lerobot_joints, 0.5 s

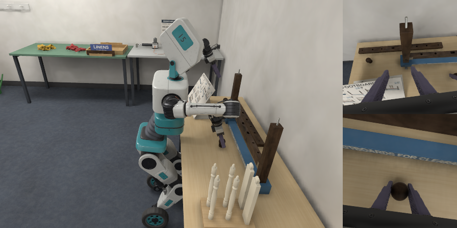R joints 101 17 -124 118 -117 64 111, 412 -63 33, 34 0 -94, -1 -100 0, 44. L joints 145 72 -100 123 -77 100 55, 399 323 399, 50 5 -86, 9 -100 0, 65. Torso joints 265. Base. Camera 36 -1308 958, 1 87 -49, 100 0 3
{"right_j1.pos": 100.8, "right_j2.pos": 16.9, "right_j3.pos": -123.7, "right_j4.pos": 118.3, "right_j5.pos": -117.2, "right_j6.pos": 63.9, "right_j7.pos": 110.9, "right_grip.pos": 34, "left_j1.pos": 145.4, "left_j2.pos": 71.8, "left_j3.pos": -100.0, "left_j4.pos": 122.8, "left_j5.pos": -77.5, "left_j6.pos": 99.9, "left_j7.pos": 55.4, "left_grip.pos": 51, "t1.pos": 265.3, "forward.pos": 0.0, "left.pos": 0.0, "turn_left.pos": 0.0}

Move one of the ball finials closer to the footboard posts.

{"right_j1.pos": 100.2, "right_j2.pos": 16.9, "right_j3.pos": -123.9, "right_j4.pos": 118.0, "right_j5.pos": -117.8, "right_j6.pos": 63.7, "right_j7.pos": 111.0, "right_grip.pos": 26, "left_j1.pos": 145.4, "left_j2.pos": 71.8, "left_j3.pos": -100.0, "left_j4.pos": 122.8, "left_j5.pos": -77.5, "left_j6.pos": 99.9, "left_j7.pos": 55.4, "left_grip.pos": 51, "t1.pos": 265.3, "forward.pos": -0.2, "left.pos": 0.0, "turn_left.pos": 0.0}
